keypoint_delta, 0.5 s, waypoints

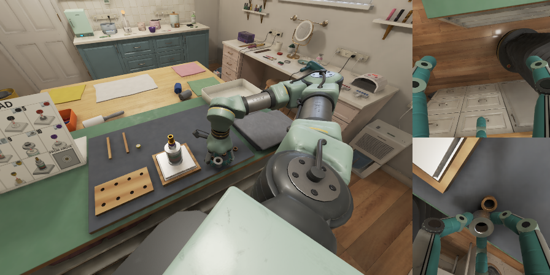R 47 511 377, 0 100 0, 79 0 61, 31, tips 0 -22 146, 20 12 146, -21 13 146. L -491 291 -139, 0 100 0, 63 0 77, 142, tips 0 82 147, 71 -41 147, -71 -41 147. Base. Head -51 45. Camera 552, 0 71 71, 100 0 0

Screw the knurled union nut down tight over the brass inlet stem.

R458437500520500502481500499t500525487i471483481m530481480 L499500499501500501501501501 B501500500
